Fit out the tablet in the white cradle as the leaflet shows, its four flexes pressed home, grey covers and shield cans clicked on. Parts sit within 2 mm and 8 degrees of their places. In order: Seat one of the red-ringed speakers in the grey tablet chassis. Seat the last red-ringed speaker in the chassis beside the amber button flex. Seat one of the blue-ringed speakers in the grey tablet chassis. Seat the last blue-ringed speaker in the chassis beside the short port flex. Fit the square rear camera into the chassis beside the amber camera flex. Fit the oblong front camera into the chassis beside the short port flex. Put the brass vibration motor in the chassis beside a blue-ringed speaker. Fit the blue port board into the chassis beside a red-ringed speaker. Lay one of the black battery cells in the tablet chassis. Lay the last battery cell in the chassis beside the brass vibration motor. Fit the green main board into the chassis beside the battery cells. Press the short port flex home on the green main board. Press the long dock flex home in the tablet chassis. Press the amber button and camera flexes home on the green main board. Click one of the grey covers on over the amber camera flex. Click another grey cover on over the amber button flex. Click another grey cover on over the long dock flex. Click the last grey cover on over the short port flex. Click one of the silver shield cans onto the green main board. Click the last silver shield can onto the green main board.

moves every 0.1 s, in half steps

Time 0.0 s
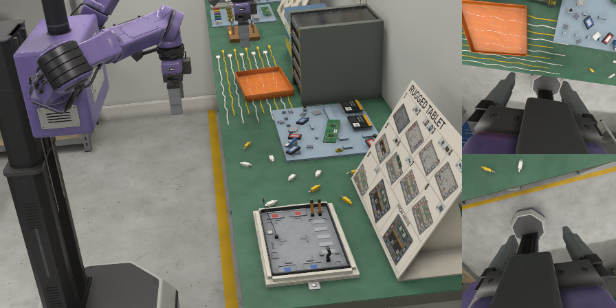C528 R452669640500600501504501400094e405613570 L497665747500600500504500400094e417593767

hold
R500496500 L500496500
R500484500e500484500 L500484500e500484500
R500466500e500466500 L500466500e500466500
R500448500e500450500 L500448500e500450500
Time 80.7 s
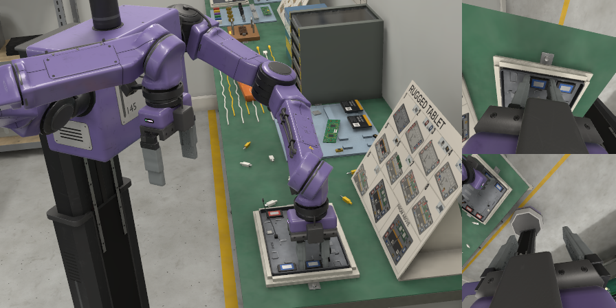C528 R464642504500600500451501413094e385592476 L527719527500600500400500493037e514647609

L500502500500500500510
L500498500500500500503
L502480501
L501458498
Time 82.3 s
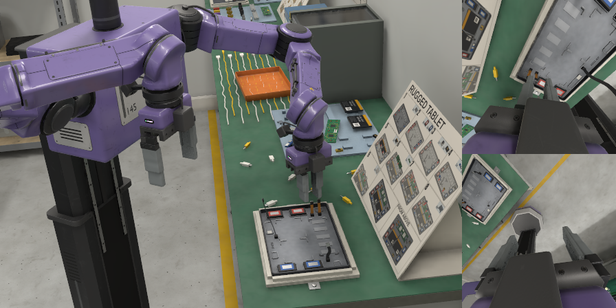C528 R464643504500600501451501413094e385592476 L531706578501600499410500456024e529639662

L514502673501462503500e452472660
L512502672501462503500
L512500672502462501500
L512500672502462501500
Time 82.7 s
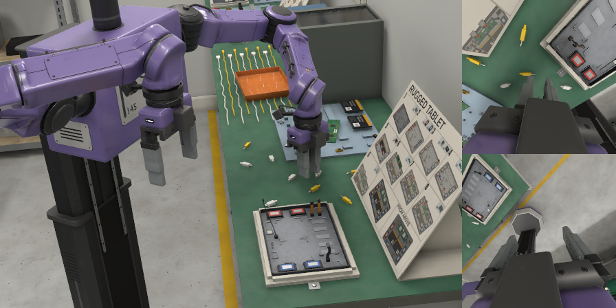C528 R464642504500600501451501413094e385592476 L533706606500600499421500438024e519634687

L512500672502462501500
L512502672501462503500
L512502672502462501500
L512500672502462501500
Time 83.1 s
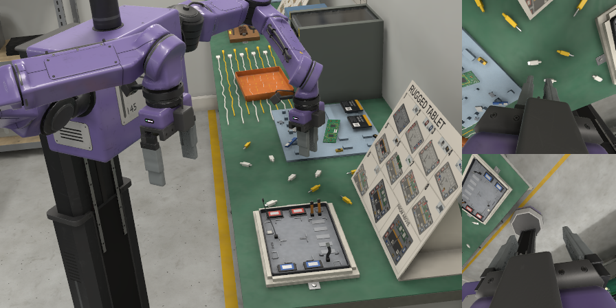C528 R464642504500600501451501413094e385592476 L535706634500600499436500423024e503624707

L513500670502462501500e384442569
L513500670502462501500e394444551
L513500670502462501500
L515500671500462500500
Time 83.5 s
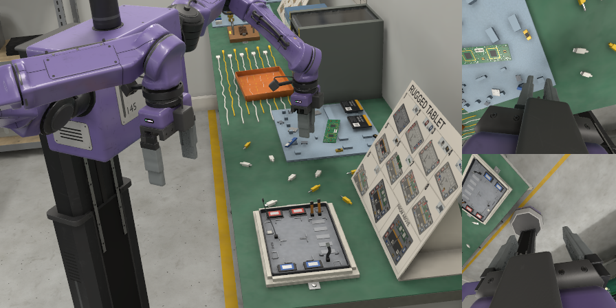C528 R464642504500600501451501413094e385592476 L537706662500600500454500411024e484615717

L515498671500462500500
L513500670500462500500
L513498670502462501500
L513500670502462501500
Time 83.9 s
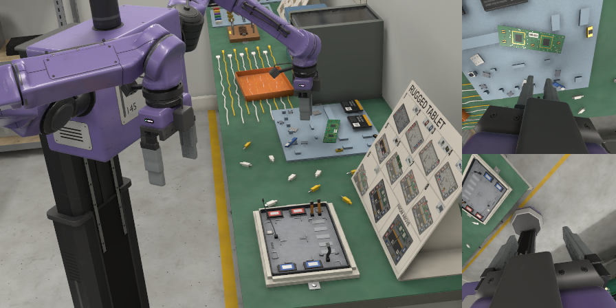C528 R464642504500600501451501413094e385592476 L539706686500600499472499404024e472611719

L515500671501462498500
L514502669501464498500
L512504652501466498500
L510508630502472501500
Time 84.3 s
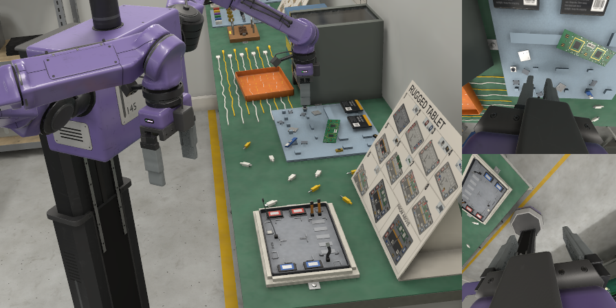C528 R464642504500600501451501413094e385592476 L541706714500600499493499400024e468611720

L507514592502480501500
L506518559502488501500
L503516529
L501510513501496498500
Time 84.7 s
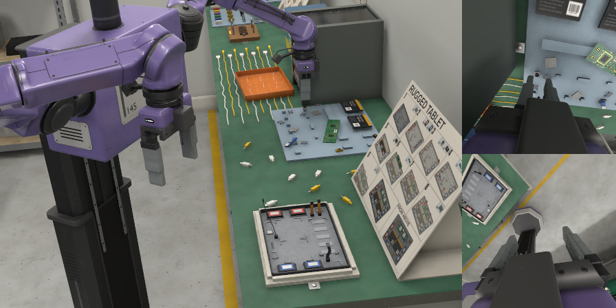C528 R464642504500600501451501413094e385592476 L542709729499600500504500400024e470612720

L500504504
hold
hold
hold
hold
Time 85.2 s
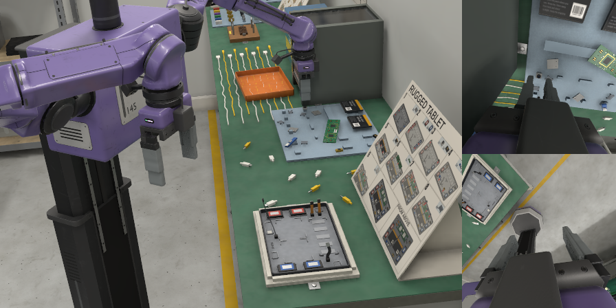C528 R464642504500600501451501413094e385592476 L542709730500600500505500400024e470612720

L500514500500498500497
L500530500500496500500
L500542500
L502542501
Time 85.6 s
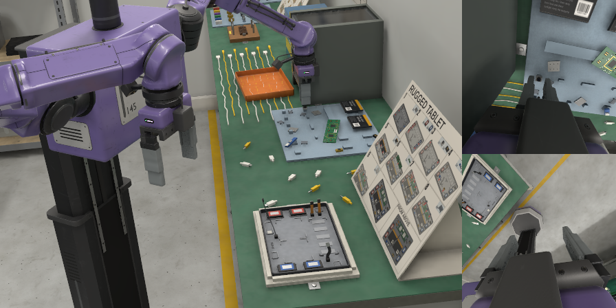C528 R464642504500600501451501413094e385592476 L542714730500600500507500400021e472614720

L500534500
L500526500
hold
hold
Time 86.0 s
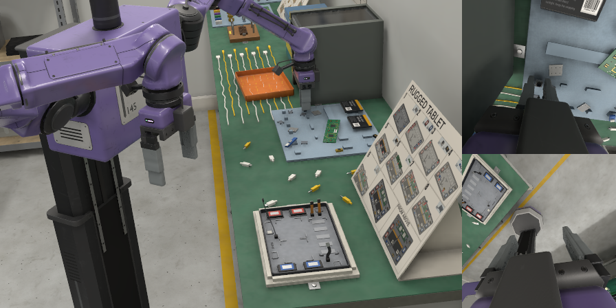C528 R464642504500600501451501413094e385592476 L542718730500600500507500400021e474615719

hold
hold
L500500500500500500488
hold
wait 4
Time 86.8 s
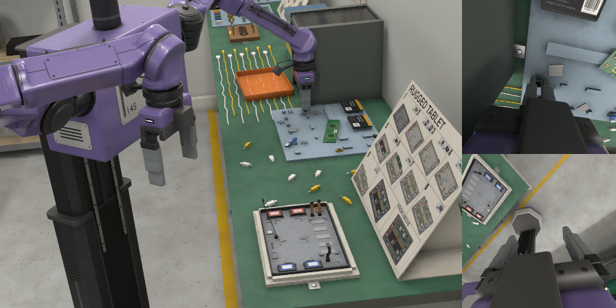C528 R464642504500600501451501413094e385592476 L542718730500600500507500400013e474615719

L501480503500498500500
L500460500
L499440471500508500500
L496434433500520500500
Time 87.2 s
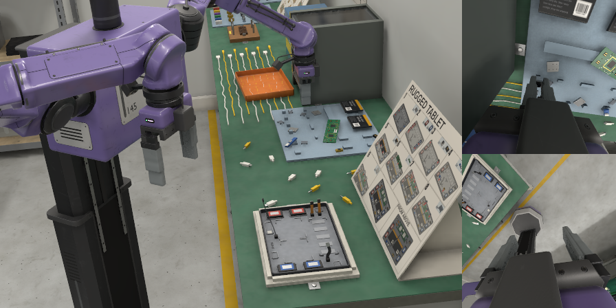C528 R464642504500600500451500413094e385592476 L542712728501600500506500400013e472613720

L493446387500536500500
L493462356501546503500
L492482338499550502500
L492494334499552502500
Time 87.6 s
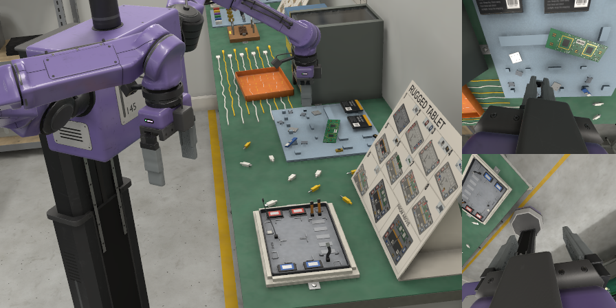C528 R464643504500600500451500413094e385592476 L542706705500600500481500402013e469610720

L491500336499552502500
L491500336500552500500
L491500336498552499500
L492500334498552499500
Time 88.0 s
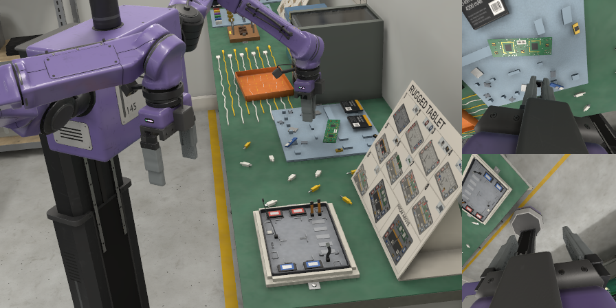C528 R464642504500600500451500413094e385592476 L540706679500600500453500412013e476612719

L492500334498550499500
L493498336500550500500
L493498336500550500500
L493500336500552500500
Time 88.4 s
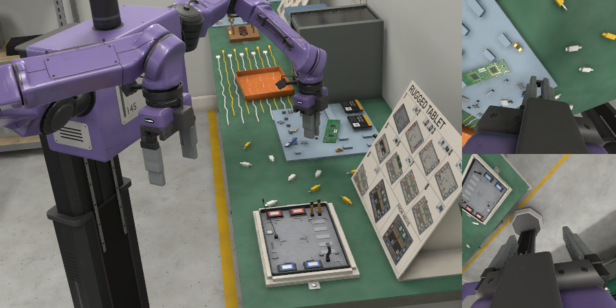C528 R464642504500600500451500413094e385592476 L540706652500600500430500429013e490618714

L491500336500552500500
L491500336498552499500
L491498336498550499500
L491498336498550499500e597554393
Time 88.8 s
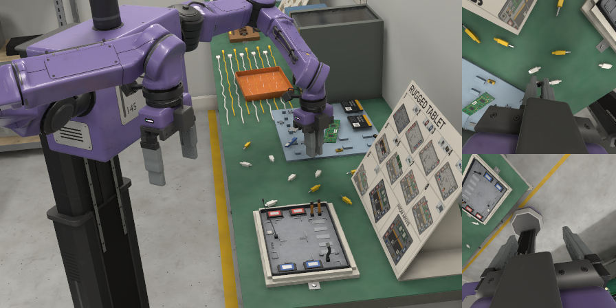C528 R464642504500600500451500413094e385592476 L538706625500600500412500452013e508627702

L494498335500552500500
L492500334500552500500
L490504338498550499500
L492510349498546499500e553538368
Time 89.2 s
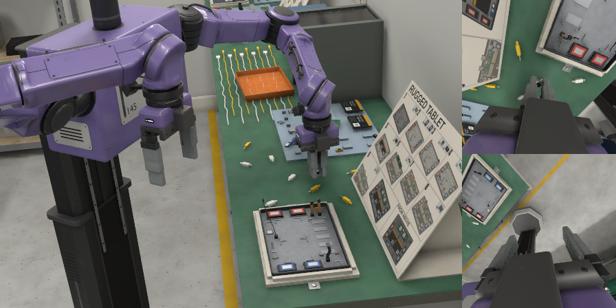C528 R464643504500600500451500413094e385592476 L538706598500600501402500479013e523634682

L492524384498536499500
L494538422498526499500
L497544455
L500542474
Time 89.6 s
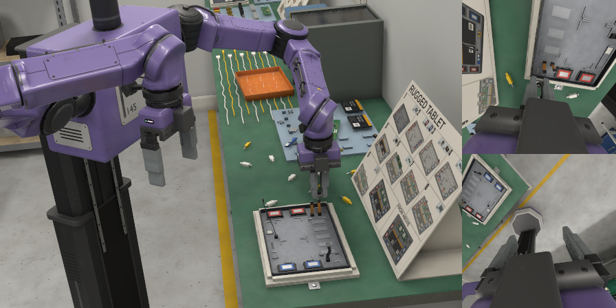C528 R464643504500600500451500413094e385592476 L537712584500600500400500493013e527640667

L503532477
L502520475
L503510477500498500500
L502504486
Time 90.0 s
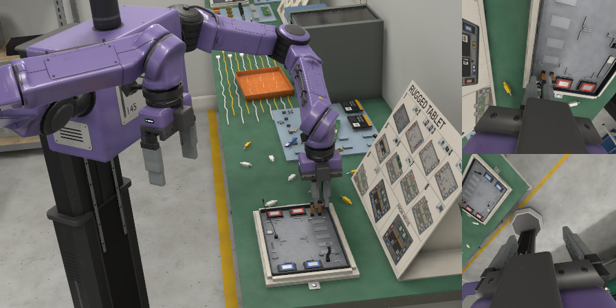C528 R464643504500600501451501413094e385592476 L537715580500600500400500493013e528642662

hold
hold
L500500500
hold
